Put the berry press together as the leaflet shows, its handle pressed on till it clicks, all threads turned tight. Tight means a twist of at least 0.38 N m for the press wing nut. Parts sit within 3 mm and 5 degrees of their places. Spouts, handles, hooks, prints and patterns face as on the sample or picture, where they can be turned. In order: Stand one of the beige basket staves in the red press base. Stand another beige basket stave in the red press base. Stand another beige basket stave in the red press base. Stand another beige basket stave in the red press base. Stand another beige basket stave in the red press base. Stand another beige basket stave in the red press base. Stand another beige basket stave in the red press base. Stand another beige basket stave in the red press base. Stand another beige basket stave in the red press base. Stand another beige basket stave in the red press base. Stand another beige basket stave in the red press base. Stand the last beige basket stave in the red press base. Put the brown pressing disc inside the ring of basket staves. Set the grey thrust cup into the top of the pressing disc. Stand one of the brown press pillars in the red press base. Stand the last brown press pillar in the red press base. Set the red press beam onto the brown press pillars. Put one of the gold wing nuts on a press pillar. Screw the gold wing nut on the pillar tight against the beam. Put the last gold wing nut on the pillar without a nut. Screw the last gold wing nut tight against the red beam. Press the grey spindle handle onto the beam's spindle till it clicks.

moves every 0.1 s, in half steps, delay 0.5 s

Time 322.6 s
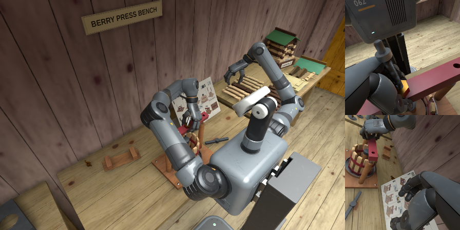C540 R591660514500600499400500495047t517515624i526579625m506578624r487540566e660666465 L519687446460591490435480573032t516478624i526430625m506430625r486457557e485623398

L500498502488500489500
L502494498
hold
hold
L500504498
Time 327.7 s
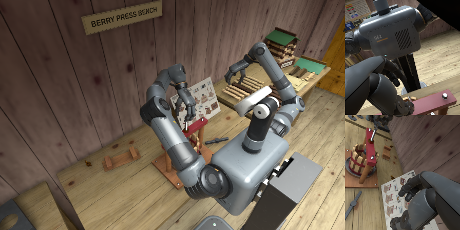C540 R592660514500600499400500495047t517515624i526579625m506578624r487540566e660666465 L507665440480595475421500562045t517484624i526423625m506422624r487460567e478613385

L388514434509452498500e471520399
L387518436510452500500e480524405
L389522436510450502500e489524411
L392524435508450502500
L395528436507450504500
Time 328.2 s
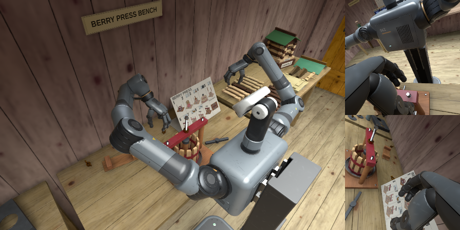C540 R591660514500600499400500495047t517515624i526579625m506578624r487540566e660666465 L477666423496597477402501519045t517484624i526423625m506422624r487460567e463615354

L397538438509450504500e497540432
L398548441509450506500
L402558441507450506500
L415572448507452508500
L429586458507454508500
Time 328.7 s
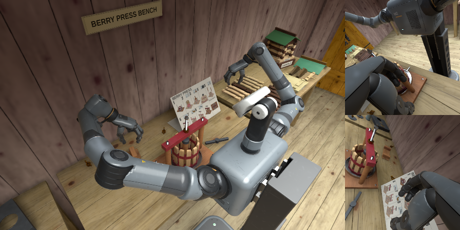C540 R591660514500600499400500495047t517515624i526579625m506578624r487540566e660666465 L447672406505599486404501472045t517484623i526423625m506422624r487460567e459622331

L451590471507458508500
L471590483507462508500
L487596493505474507500
L498602500501484504500e493526496
L501596504
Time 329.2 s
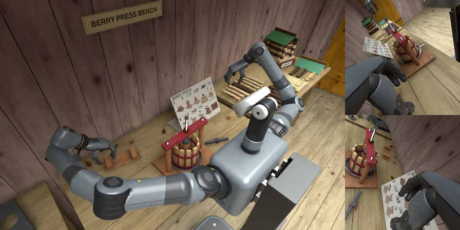C540 R591660514500600499400500495047t517515624i526579625m506578624r487540566e660666465 L421688391504600496427500431045t517484623i526423625m506422624r487460567e460631318

L501584504502498500500
L502568502
L502550500
L502526500
L502508500
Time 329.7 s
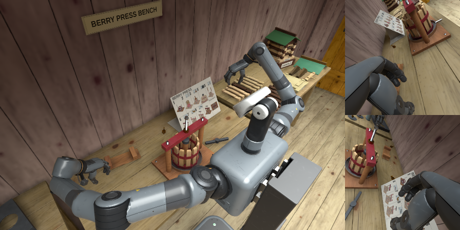C540 R591660514500600500400500495047t517515624i526579625m506578624r487540566e660666465 L415715387500600499448499415045t517484624i526423625m506422624r487460567e459638315

hold
hold
B504500500
B514500500
B528500500
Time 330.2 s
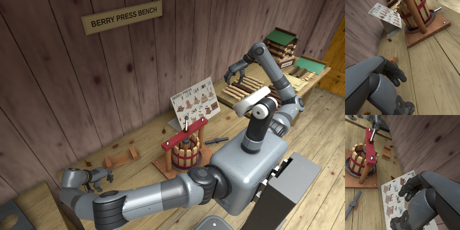C540 R591660514500600499400500495047t517515624i526579625m506578624r487540566e660666465 L415728387500600500448500415045t517484623i526423625m506422624r487460567e457641317

B542500500
B552500500
B557500500
B558500500
B554500500
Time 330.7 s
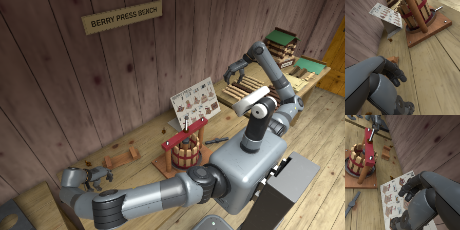C540 R589659517500600500400500495047t517515624i526579625m506578624r487540566e656666469 L412727391500600501448500415045t517484623i526423625m506422624r487460567e453641322

B546500500
B534500499
B520500499
hold
hold
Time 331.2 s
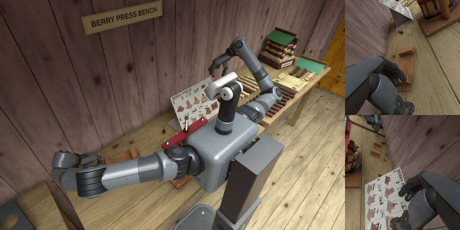C540 R568660541500600499400500495047t517515624i526579625m506578624r487540566e637666492 L392729415500600500448500415045t517484623i526423625m506422624r487460567e434641344

hold
hold
hold
hold
hold
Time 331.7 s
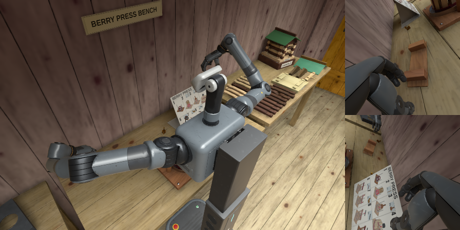C540 R562660548500600499400500495047t517515624i526579625m506578624r487540566e630666499 L386728422500600500448500415045t517484623i526423625m506422624r487460567e427641352

hold
L484516519
L462534543
L453544553
L453544553
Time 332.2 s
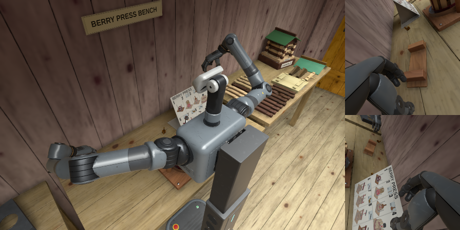C540 R562660548500600499400500495047t517515624i526579625m506578624r487540566e630666499 L386729422500600500448500415045t517484623i526423625m506422624r487460567e427641352

L459540546
L465532539
L473526531
L478520524
L486510515
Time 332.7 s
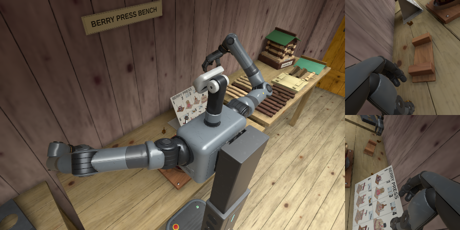C540 R562660548500600499400500496047t517515624i526579625m506578624r487540566e630666499 L377737432501600500448500415045t517484624i526423625m506422624r487460567e422649366

hold
hold
hold
hold
L500526500
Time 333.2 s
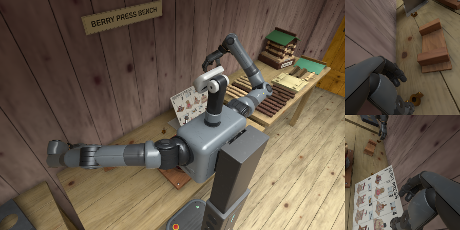C540 R562660548500600499400500496047t517515624i526579625m506578624r487540566e630666499 L370743440500600500448500415045t517484623i526423625m506422624r487460567e421660379

L498550502
L498554500
L498544500
L500536500
L502528500
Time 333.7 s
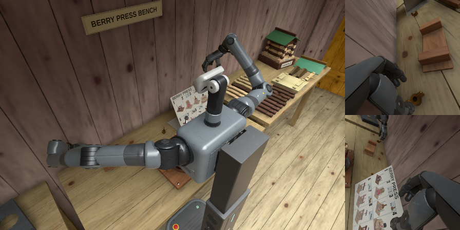C540 R562660548500600500400500495047t517515624i526579625m506578624r487540566e630666499 L370745440500600500448500415045t517484624i526423625m506422624r487460567e421661380

L500516500
hold
hold
Lt500497500i500503500m500502501
Lt500495500i499505500m500504501
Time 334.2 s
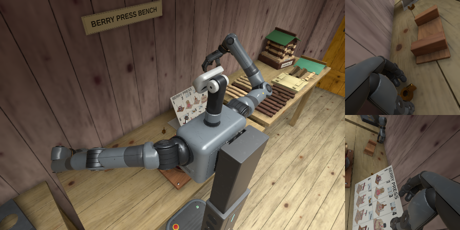C540 R562660548500600499400500495047t517515624i526579625m506578624r487540566e630666499 L370756440500600500448500415045t517484624i526423625m506422624r487460567e422672384

Lt500495500i499505500m500505500
Lt500496500i499506500m500506500
Lt500496500i499506500m500506500
Lt500496500i499506500m500505500
Lt500496500i499506500m500506500
Lt500496500i499506500m500505500
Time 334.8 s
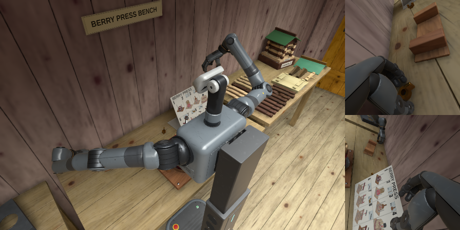C540 R562660548500600499400500495047t517515624i526579625m506578624r487540566e630666499 L369757440500600500448500415039t517481624i526426625m506425625r487460567e423673384

Lt500496500i499506500m500505500
Lt499500500i500502500m500506500
Lt500501500i500501499m500506500
Lt500495499i500504499m500501499
Lt501488497i499506498m500501498r500500497
